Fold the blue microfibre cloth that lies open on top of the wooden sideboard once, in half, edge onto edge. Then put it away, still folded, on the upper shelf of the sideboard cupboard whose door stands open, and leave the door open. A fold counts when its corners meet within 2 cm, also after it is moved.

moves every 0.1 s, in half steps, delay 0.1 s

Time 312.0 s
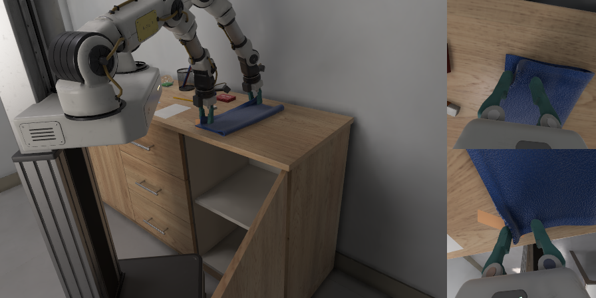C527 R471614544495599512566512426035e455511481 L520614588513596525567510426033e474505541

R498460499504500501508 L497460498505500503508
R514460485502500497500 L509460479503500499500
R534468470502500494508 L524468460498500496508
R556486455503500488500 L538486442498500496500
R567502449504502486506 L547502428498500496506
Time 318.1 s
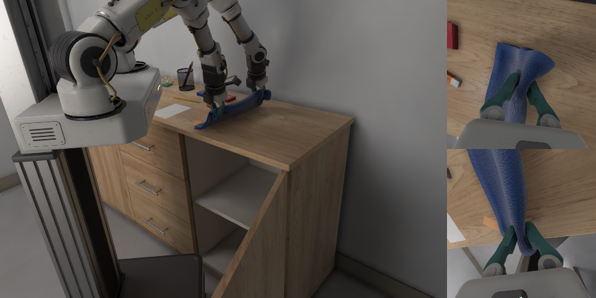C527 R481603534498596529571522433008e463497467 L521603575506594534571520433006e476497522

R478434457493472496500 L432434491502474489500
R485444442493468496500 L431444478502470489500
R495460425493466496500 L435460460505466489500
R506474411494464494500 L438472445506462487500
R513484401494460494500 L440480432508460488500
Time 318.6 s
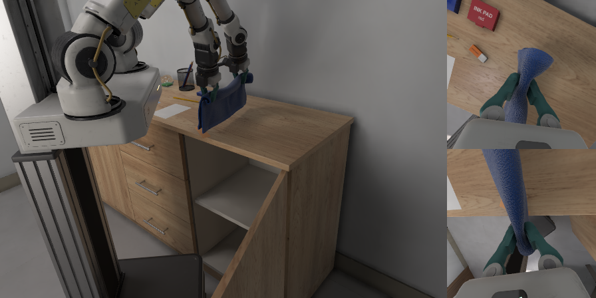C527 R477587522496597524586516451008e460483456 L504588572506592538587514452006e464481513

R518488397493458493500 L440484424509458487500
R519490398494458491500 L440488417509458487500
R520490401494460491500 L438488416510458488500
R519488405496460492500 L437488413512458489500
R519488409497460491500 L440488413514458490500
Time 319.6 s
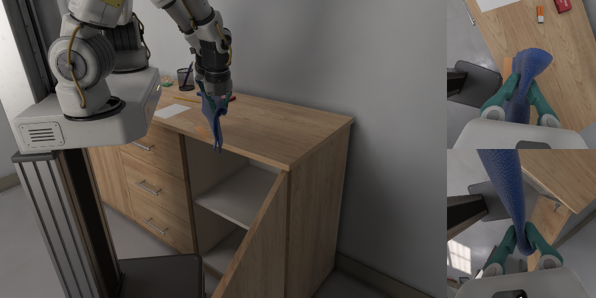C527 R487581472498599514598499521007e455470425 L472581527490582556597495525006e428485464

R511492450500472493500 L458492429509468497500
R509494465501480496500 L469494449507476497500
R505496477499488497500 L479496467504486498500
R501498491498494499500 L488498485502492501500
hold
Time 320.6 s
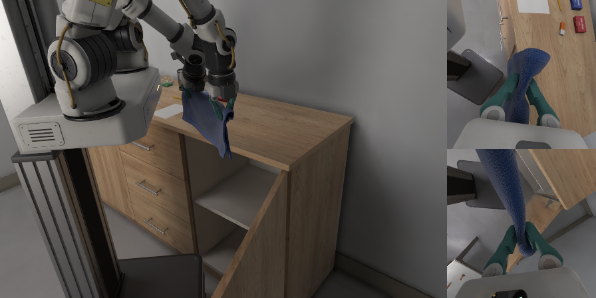C527 R490580462500599514592494539007e452469420 L464579513480579558589490544006e418488460

R499500502
L499500502
L499500502
hold
hold
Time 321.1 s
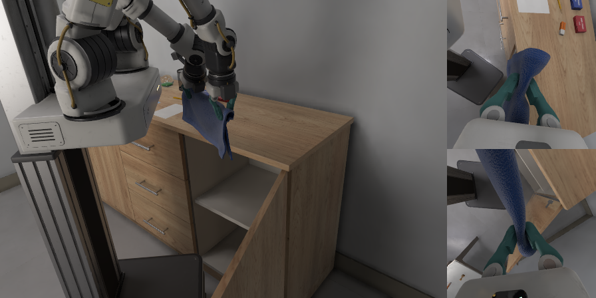C527 R490580462500599514592494539007e453469420 L464580513480579558589490544006e419489459

hold
hold
hold
hold
hold
hold
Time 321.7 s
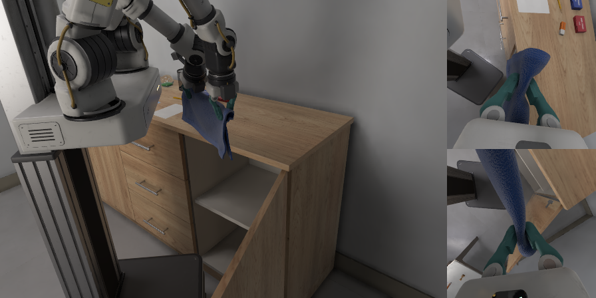C527 R490580462500599514592494539007e453469420 L464580513480579558589490544006e419489459

hold
hold
R499504502 L497504501
R499512502e501516496 L497514501e501510503
R497522501e499528494 L499524502e499522504
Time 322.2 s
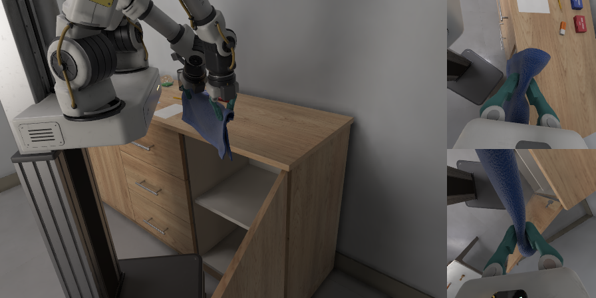C527 R490581462500599514592494539007e453470420 L464580513480579558589490544006e419489459

R497532501e495536497 L499532502e498534503
R499540502e500540500 L499540502e500542500
R499548502e504546501 L499548502e502548497
R499556502e509550501 L499556502e508552496
R497554501e507550500 L498554499e505550496
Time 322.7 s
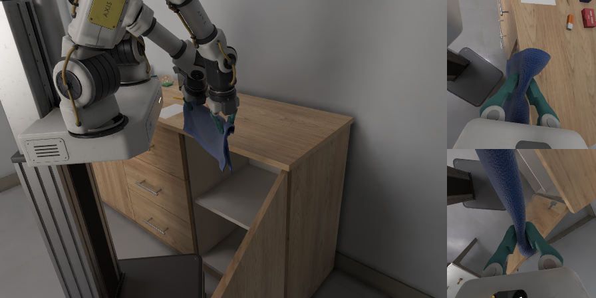C527 R490592462500599514592494539007e453479419 L464591513480579558589490544006e419498460

R498546499e500544500 L498546499e500546500
R497540501e498542499 L497542501e499542502
R497540501e498542499 L497542501e500542500
R499540502e498542499 L497540501e497542501
R499542502e498544499 L499540502e497544501
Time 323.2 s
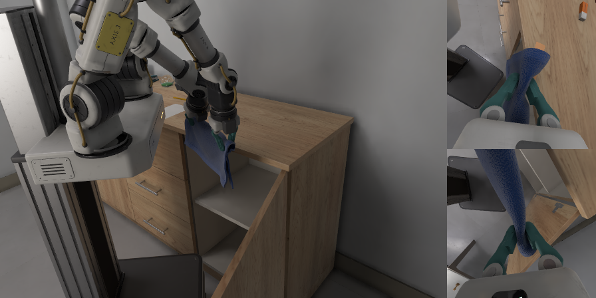C527 R490604462500599514592494539007e454491419 L464604513480579558589490544006e420510459

R499542502e498544499 L499542502e500544500
R498544499e500544500 L497546501e501546498
R498542499e500542500 L497544501e500544500
R497542501e500542500 L499542502e500542500
R499540502e498542499 L499540502e499542502
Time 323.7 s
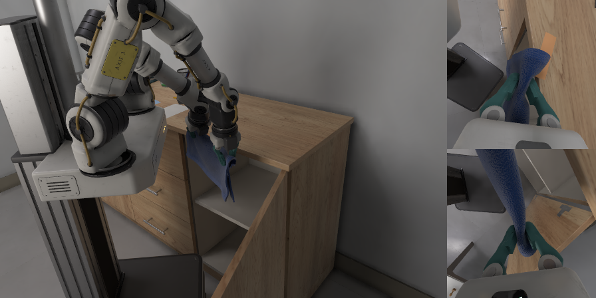C527 R490616462500599514592494539007e454503420 L464616513480579558589490544006e420522459

R499540502e498544499 L500540500e497542501
R500542500e500544500 L498544499e500544500
R498544499e500544500 L497544501e500544500
R497544501e500544500 L499544502e500544500
R499542502e500544500 L499542502e500544500
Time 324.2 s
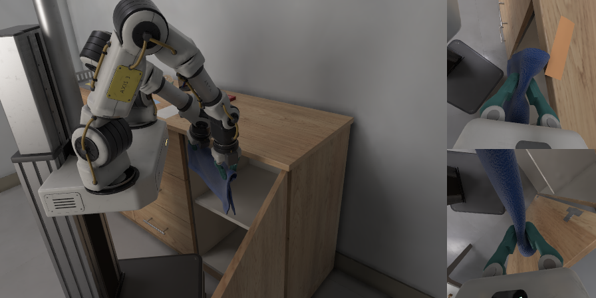C527 R490629462500599514592494539007e454517419 L464628513480579558589490544006e420536459

R499540502e498542499 L497540501e497542501
R499540502e498542499 L497542501e497542501
R497542501e497542501 L499542502e500544500
R498538499e496542499 L499538502e497542501
R500530500e489538498 L498530499e492538504
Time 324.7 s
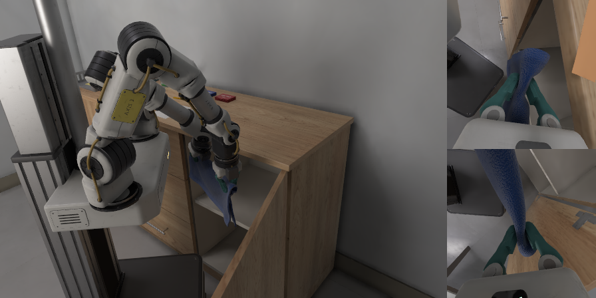C527 R490640462500599514592494539007e454528420 L464639513480579558589490544006e420547459

R499518502e491526499 L498520499e493526503
R497510501e497512501 L499510502
Re503502499
hold
hold
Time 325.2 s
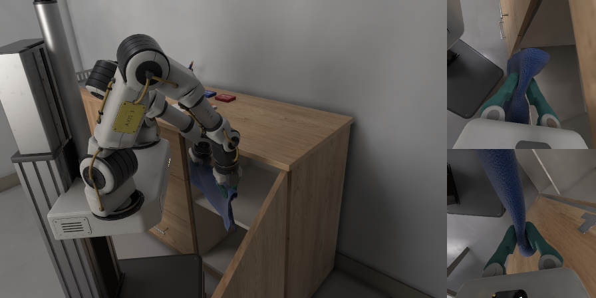C527 R490642462500599514592494539007e453532419 L464642513480579558589490544006e419551460

hold
hold
hold
hold
hold
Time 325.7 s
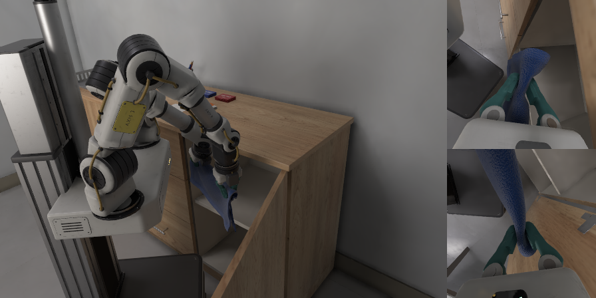C527 R490643462500599514592494539007e453532419 L464642513480579558589490544006e419551460

R499504502 L497504501
R499512502e498514499 L497512501e500514500
R500522500e496526499 L499522502e497526501
R500530500e496534499 L500532500e497534501
R499538502e500540500 L500540500e501540498
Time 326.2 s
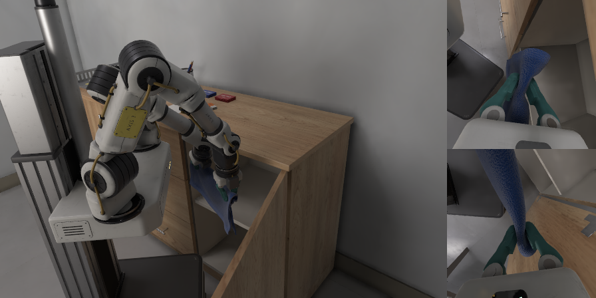C527 R490647462500599514592494539007e453536419 L464647513480579558589490544006e419555460

R499548502e504546501 L499550502e504546498
R498556499e509550501 L499556502e507550497
R498550499e504548501 L497550501e504548498
R497546501e503544499 L498546499e501546498
R499540502e498542499 L497540501e497542501
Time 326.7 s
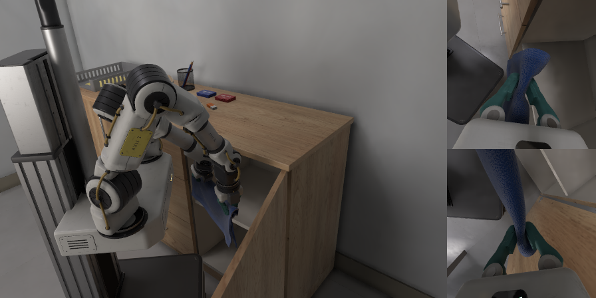C527 R490659462500599514592494539007e454546420 L464659513480579558589490544006e420565459

R500540500e498542499 L499540502e499542502
R500542500e498542499 L499542502e500542500
R499544502e500544500 L500544500e501544498
R499540502e498542499 L498542499e497542501
R498542499e498544499 L497542501e500544500
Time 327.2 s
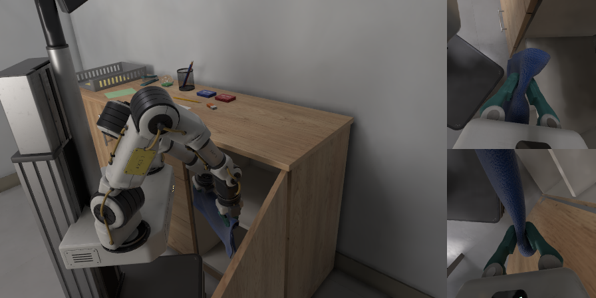C527 R490672462500599514592494539007e454560420 L464672513480579558589490544006e420579459

R498544499e500544500 L499544502e500544500
R499544502e502544501 L500546500e501546498
R499540502e498542499 L500542500e500544500
R500540500e498542499 L499540502e499542502
R498542499e498544499 L497542501e499542502
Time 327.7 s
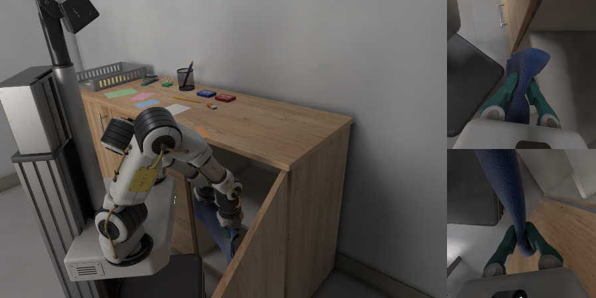C527 R490682462500599514592494539007e454570420 L464682513480579558589490544006e420589459

R500542500e500544500 L497542501e497544501
R499542502e500544500 L500542500e498544499
R499542502e500544500 L500542500e500544500
R498544499e500544500 L499546502e500546500
R498544499e500544500 L497544501e500544500
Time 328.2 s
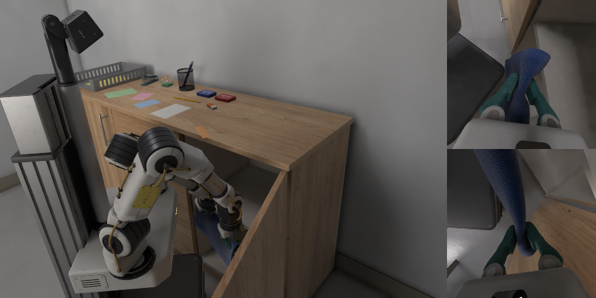C527 R490694462500599514592494539007e454581419 L464693513480579558589490544006e420600459

R500542500e500542500 L500542500e500542500
R499538502e498542499 L500538500e497540501
R499532502e491538499 L499532502e493538503
R500522500e489530498 L497522501e492530504
R500512500e494516498 L500512500
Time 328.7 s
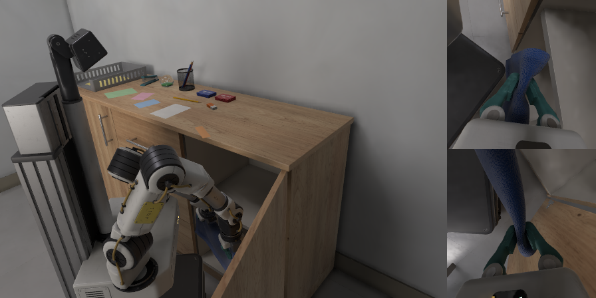C527 R490704462500599514592494539007e453594419 L464704513480579558589491544006e419612460

L500504500
hold
hold
hold
hold
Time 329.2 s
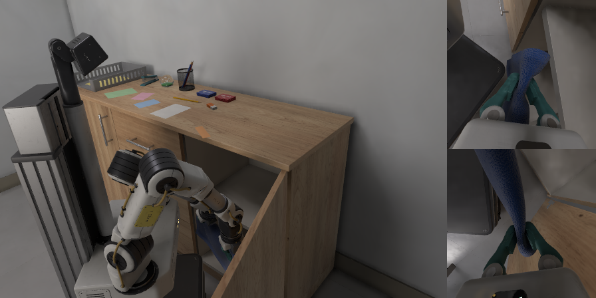C527 R490705462500599514592494539007e453594419 L464705513480579558589490544006e419613460

hold
hold
hold
R503496509502496497500 L500498507499496497500
R508494520504492493500 L499496516499494497500
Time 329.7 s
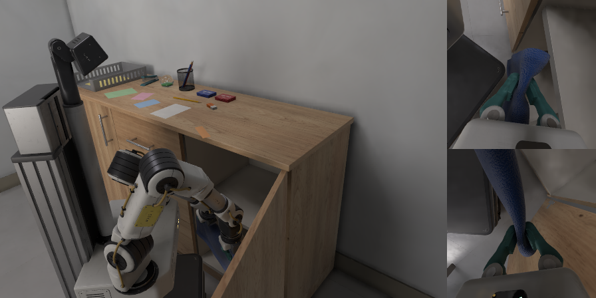C527 R490705463501599515592493539007e453594419 L464704513480579558589490545006e419613460

R518490538507488490500 L500494529498490496500
R528488556510484485500 L501490539496484495500
R534486572513478480500 L503488550496480492500
R538486580514476478500 L503488557496478492500
R541486587517474478500 L504488560497478491500
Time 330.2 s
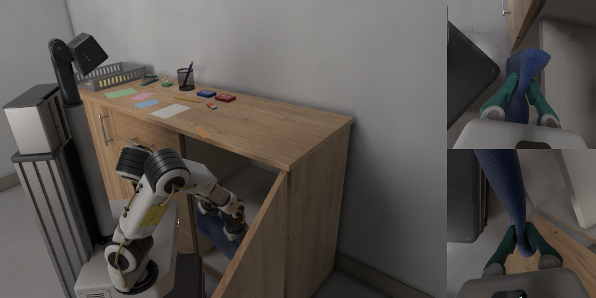C527 R497702476510597523584479550007e456596422 L465703523476582553582488555006e424611462

R543488588519474479500 L506488559498478492500
R540490584520478480500 L511490560500482488500
R540494581520484480500 L518494560504484483500
R540498577519488482500 L526498563511490476500
R544500572519492482500 L535502564516496472500
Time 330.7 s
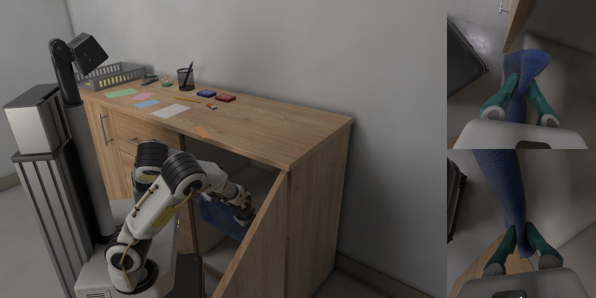C527 R509701500521588542567456559006e466603428 L469701540479584549569477569006e438610467

R546502568518494483500 L538504563518500469500
R544504567518494483500 L540504560519500467500
R544504565518492483500 L536504555521498468500
R543504562518490483500 L534504551520496470500
R544504560517488485500 L531504544519494472500
